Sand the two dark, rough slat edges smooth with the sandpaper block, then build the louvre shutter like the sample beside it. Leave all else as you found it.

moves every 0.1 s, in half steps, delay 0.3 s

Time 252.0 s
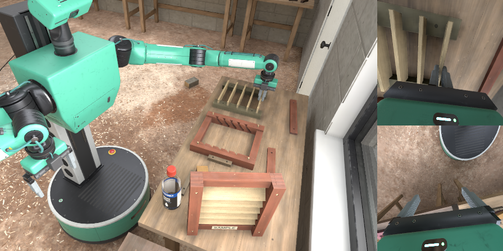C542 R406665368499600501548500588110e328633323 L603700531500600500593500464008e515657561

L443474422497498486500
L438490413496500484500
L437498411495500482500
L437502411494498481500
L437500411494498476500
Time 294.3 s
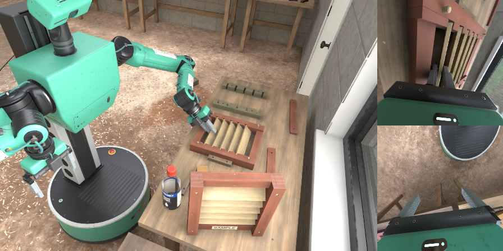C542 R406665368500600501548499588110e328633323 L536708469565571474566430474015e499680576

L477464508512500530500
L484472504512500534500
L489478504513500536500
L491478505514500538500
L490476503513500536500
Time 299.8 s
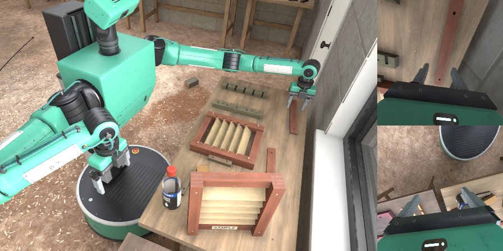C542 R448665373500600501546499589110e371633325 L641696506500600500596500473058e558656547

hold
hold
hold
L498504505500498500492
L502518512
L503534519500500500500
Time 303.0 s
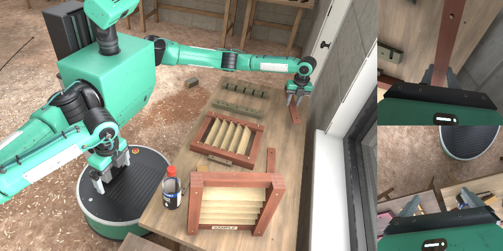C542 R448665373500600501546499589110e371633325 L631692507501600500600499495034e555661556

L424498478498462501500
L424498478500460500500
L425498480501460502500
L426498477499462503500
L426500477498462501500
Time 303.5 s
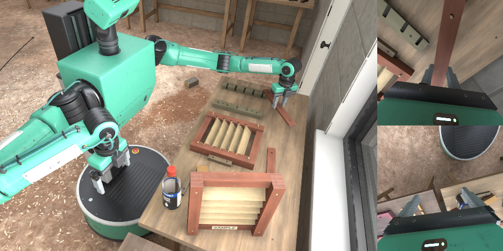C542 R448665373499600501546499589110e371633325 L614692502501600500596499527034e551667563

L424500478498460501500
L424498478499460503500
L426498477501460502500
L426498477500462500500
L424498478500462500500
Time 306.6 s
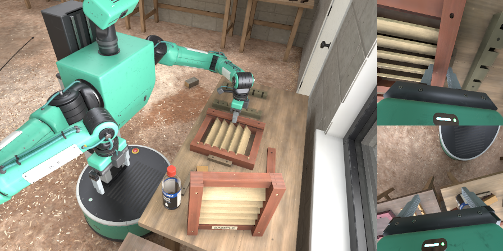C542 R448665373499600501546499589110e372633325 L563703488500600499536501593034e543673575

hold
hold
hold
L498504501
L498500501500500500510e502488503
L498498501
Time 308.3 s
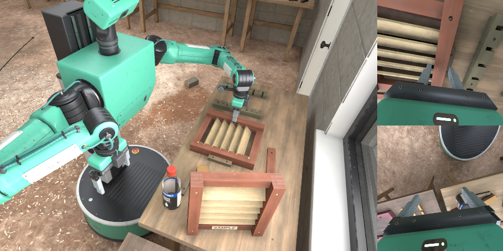C542 R448665372500600501546499589110e372633325 L563698488500600500536500593044e546664577

L500498500500500500460
L498498501500500500468
hold
L498500501
L500506500
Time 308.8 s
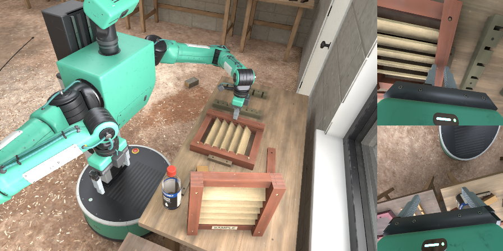C542 R448665372500600501546499589110e372633325 L563698488500600500536500593000e546664577

L500514500
L498518501
L499520503
L499520503
L499524503
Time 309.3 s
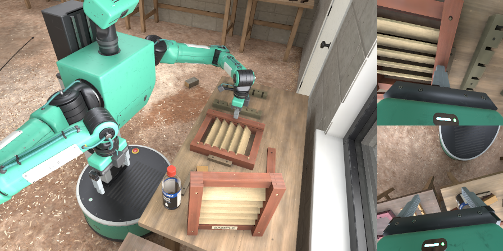C542 R448665372500600501546499589110e371633325 L563700487500600500536500593000e546665577

L499530503
L499536503
L499538503
L499534503
L499520503
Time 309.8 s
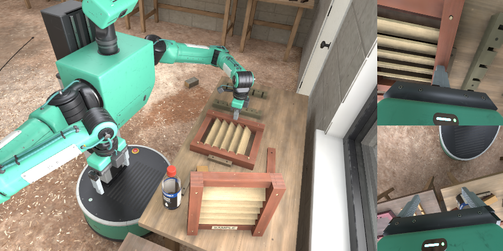C542 R447665372500600501546499589110e372632325 L563700487500600499536501593000e545665577

L499506503
L499502503
hold
hold
hold
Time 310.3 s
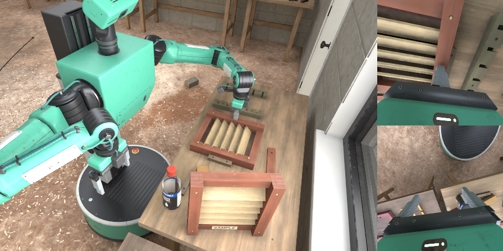C542 R448665372499600501546499589110e372633325 L563700487500600500536500593000e546665577

L498498501
L498480501
L499460498500502500540
L507450480499512498540
L515454457500524500540
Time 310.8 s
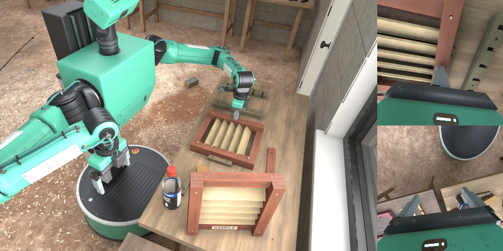C542 R448665372500600501546499589110e372633325 L563699487500600500536500593000e546665577

L522472440500532500527
L525488434500536500500
L527496433500538500500
L527496433500540500500
L526496431499538498500
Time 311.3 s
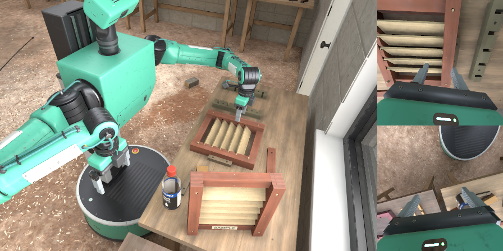C542 R448665372500600501546499589110e372633325 L567691476500600500555501584059e552663564

L526498431499538498500
L527498433499538498500
L527496433499538498500
L526496431499538498500
L524498432500538500500
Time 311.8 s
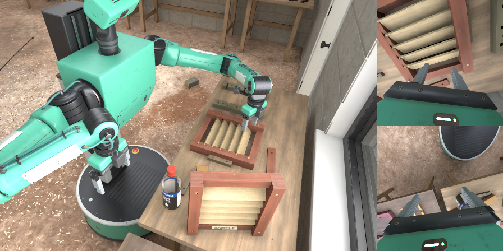C542 R448665372500600501546499589110e371633325 L574690458500600500580500560059e557662545

L527496433500538500500
L527496433499538498500
L527498433499538498500
L525502434499538498500
L525506434498538501500
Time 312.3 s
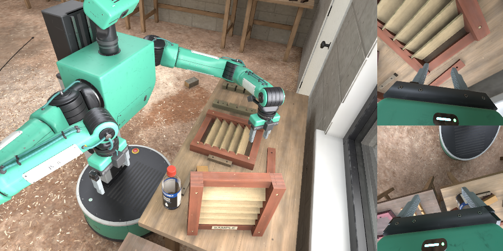C542 R448665372500600501546499589110e371633325 L580690441499600500595501532059e559659530

L525512434498538501500
L526518435499538498500
L525520438499536498500
L520518450499528498500
L515514464499520498500
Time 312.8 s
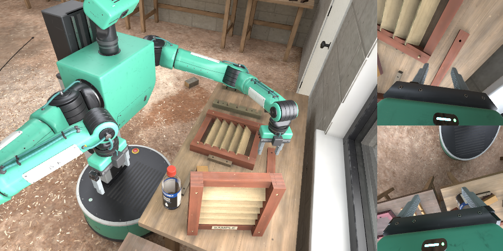C542 R448665372500600501546499589110e371633325 L587692421499600500600501494059e557655508

L509510479499514498500
L506506490499508498500
L502502495
L499500498500502500500
hold
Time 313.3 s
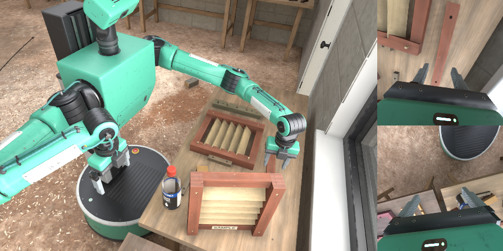C542 R448665372500600501546499589110e372633325 L591696412500600500597500477059e554653497

L499498503
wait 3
L501506506497500499491
L503522514
L503536521
L504544523
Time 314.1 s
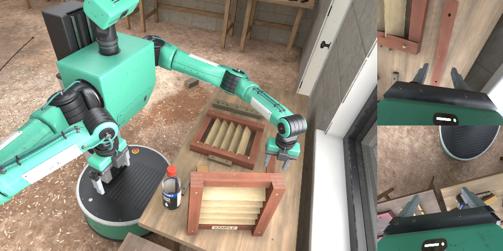C542 R448665372500600501546499589110e371633325 L591696412500600500597500476059e554653497

L503548519
L502546512
L499536507
L497526504
L498516501
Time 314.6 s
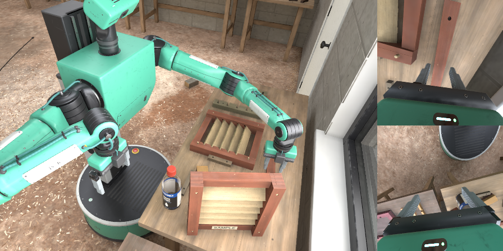C542 R448665372500600501546499589110e371633325 L592706416500600499597500476050e555659501

L498510501
hold
hold
hold
L499498503500500500460
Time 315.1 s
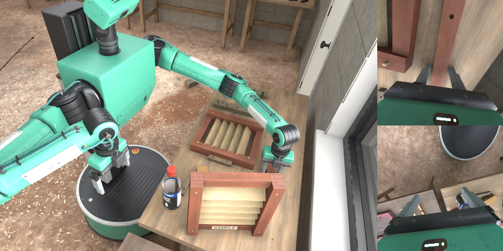C542 R448665372500600501546499589110e371633325 L592713416500600499597500476050e554662502

L499498503500500500460
L499498503500500500460
L499498503500500500490
L499486503500500500490
L499466503500500500490
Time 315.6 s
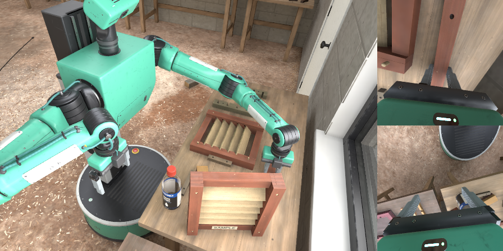C542 R448665372500600501546499589110e371633325 L592713416500600499597500476034e554662502

L497438502
L493412504500496500500
L483410507500486500500
L471432514500474500500
L460464518500466500500
L454484521498464501500
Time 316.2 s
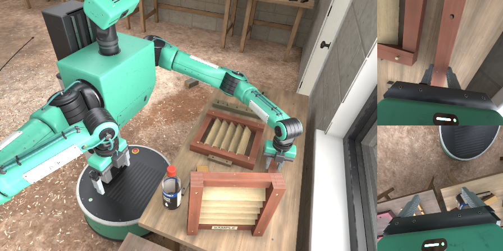C542 R448665372500600501546499589110e371633325 L592702416500600499597500477034e555658502

L453496519498462501500
L454496521500462500500
L453498519501462502500
L453496519500462500500
L454496521500462500500
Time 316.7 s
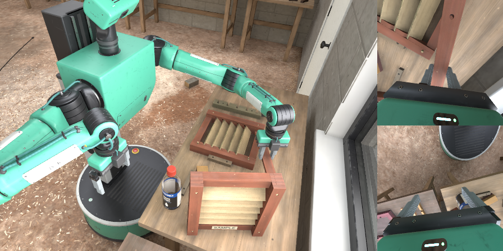C542 R448665372500600501546499589110e371633325 L582692420500600499600500506034e557658508

L454496521500462500500
L453498519501462502500
L455498518499462503500
L455496518498462501500
L454498521500462500500
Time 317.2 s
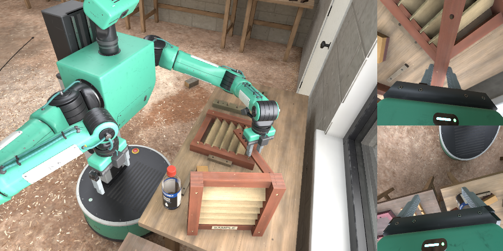C542 R448665372500600501546499589110e371633325 L569692426501600499590499543034e556665514

L454496521500464500500
L453496519500464500500
L453496519500462500500
L453498519500462500500
L456500520500462500500
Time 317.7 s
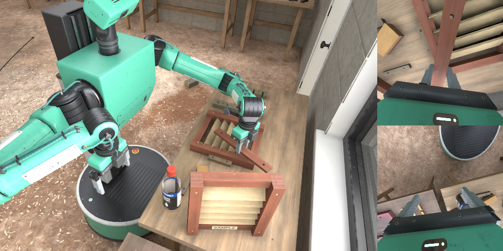C542 R448665372500600501546499589110e371633325 L557692430501600499571500570034e555671518

L458502519500464500500
L463512516499470503500
L473522513499478503500
L483528510500486500500
L491520505
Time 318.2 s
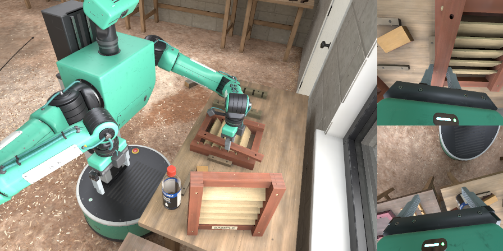C542 R448665372500600501546499589110e371633325 L546692435501600499544500590034e552677520

L497512502500498500500
L498506501
hold
L499500503
hold
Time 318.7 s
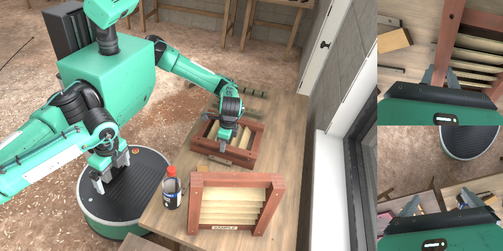C542 R448665372500600501546499589110e372633325 L543698436501600500536500593034e551680521

hold
hold
L499502503e504494503
L499506503e507490508
L499508503e508486510
L499508503e507486508
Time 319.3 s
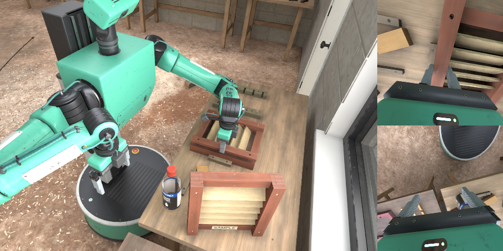C542 R448665372500600501546499589110e371633325 L543699436501600500536500593034e551680521

L499508503e507486508
L499508503e507486508
L499510503e507486508
L499514503e506488506
hold
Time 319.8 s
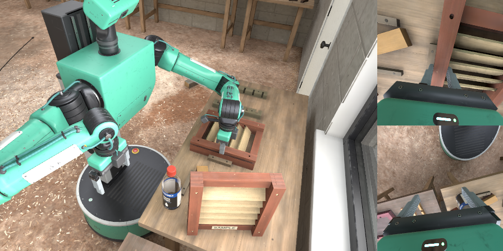C542 R448665372500600501546499589110e372633325 L543700436500600499536500593034e553676524

hold
L499518503e500500504
L499522503e502494508
L499524503e502494508
L499520503e504492507
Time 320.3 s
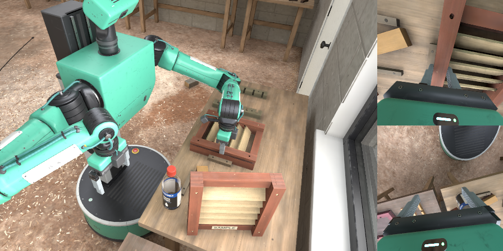C542 R448665372500600501546499589110e372633325 L543701436501600499536500593034e554674524

L499510503e504492503
hold
hold
hold
L499502503e502494503
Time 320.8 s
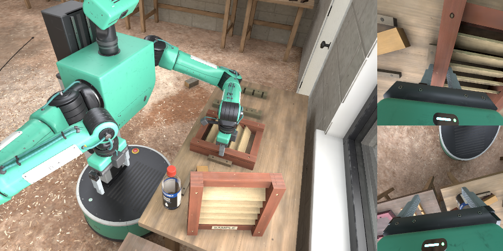C542 R448665372500600501546499589110e372633325 L543703436501600499536500593034e555671526

L499498503500500500510e505486504
Le503488498
hold
hold
L498496501
L498486501e507478501
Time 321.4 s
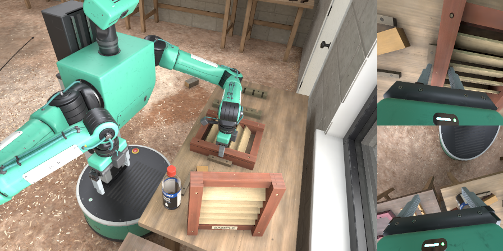C542 R448665372500600501546499589110e372633325 L543703436501600500536500593044e556669526

L499476503e513458502
L499470503e513456502
L499474503501500502500e509466500
Le504482495
L499494503
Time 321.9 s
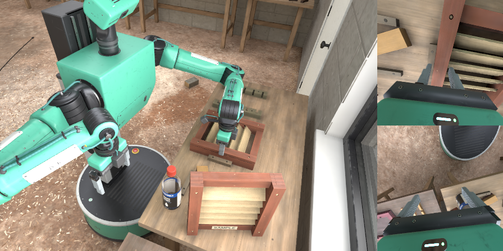C542 R448665372500600501546499589110e372633325 L543700436501600500536500593044e558665526

hold
L499498503500500500460
L501498502500500500460
L500498500500500500460
L498498501500500500479
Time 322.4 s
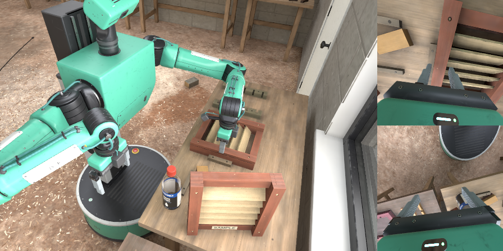C542 R448665372500600501546499589110e372633325 L543698436500600500536500593044e559660526

hold
hold
L499500503
L499508503
L501514502
L501518502
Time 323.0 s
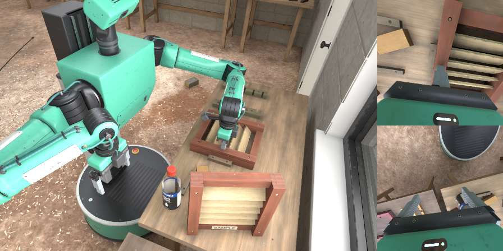C542 R448665372500600501546499589110e372633325 L543698436500600500536500593000e559660526

L499518503
L499520503
L499526503
L499532503500500500500
L499536503
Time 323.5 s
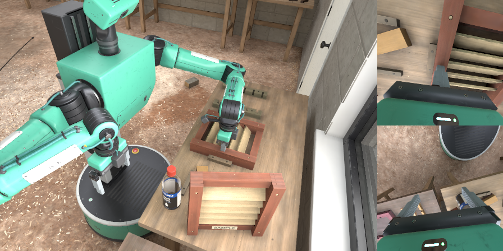C542 R448665372500600501546499589110e372633325 L543700436500600500536500593000e558662526

L499538503
L499536503
L499522503
L499506503
L499504503
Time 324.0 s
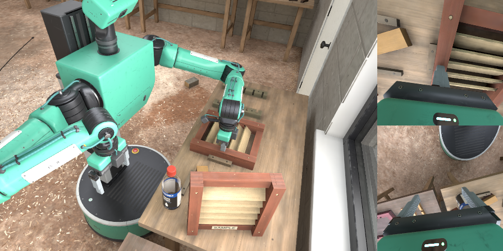C542 R447665373500600501546499589110e372633325 L543700436500600500536500593000e558662526

hold
hold
hold
L499500503
L499484503
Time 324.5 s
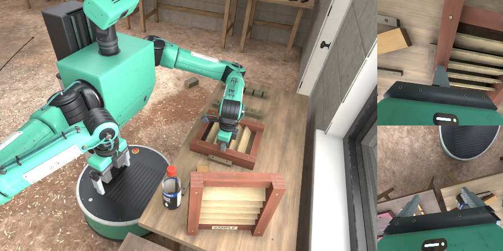C542 R448665372500600501546499589110e372633325 L543700436500600500536500593000e558662526

L497460504500500500540
L485432506498500501540
L474416510497500499540
L462412514499500498540
L455420518500500500540
L461440517
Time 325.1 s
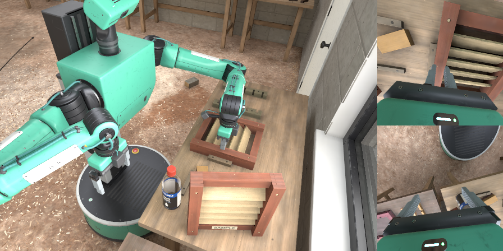C542 R448665372500600501546499589110e372633325 L541691437500600500536501593042e559657526

L471458514
L482474508
L489482504
L493490504
L496494505
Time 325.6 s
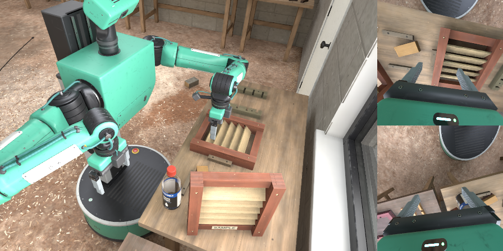C542 R448665372500600501546499589110e372633325 L533675440500600499536501593090e560651524

hold
hold
hold
hold
hold
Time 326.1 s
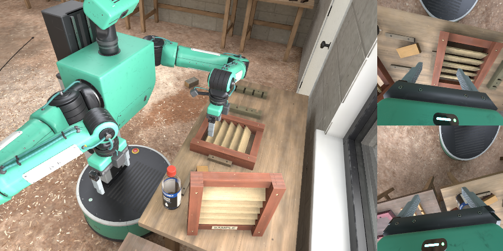C542 R448665372500600501546499589110e372633325 L531673441500600499536501593090e560650523

hold
hold
hold
hold
hold
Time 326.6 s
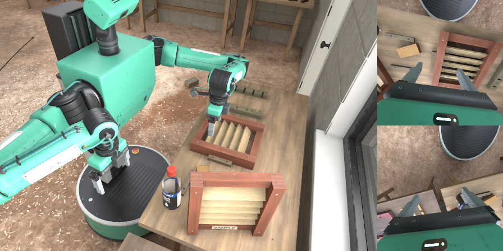C542 R448665372500600501546499589110e372633325 L531673441500600499536501593090e560650523

hold
hold
hold
hold
hold
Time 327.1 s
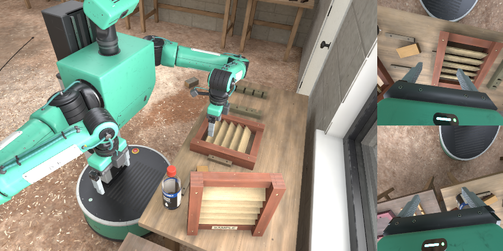C542 R448665372500600501546499589110e372633325 L531673441500600499536501593090e560650523

done
